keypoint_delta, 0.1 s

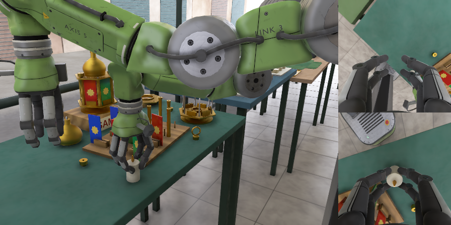R -94 375 645, 0 100 0, -76 0 -64, 12, tips 19 -13 146, 18 14 146, -18 14 146, -18 -14 146. L -231 220 487, 0 100 1, -22 -1 97, 28, tips 18 22 147, 18 -22 146, -18 -22 146, -18 22 146. Base. Camera 422, 0 34 94, 100 0 0

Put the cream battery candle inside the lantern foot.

R500500500491499492509499507t500511496i500485495m500486495r500514494 L500500500499500504501500496t500500500i500500500m500500500r500500500
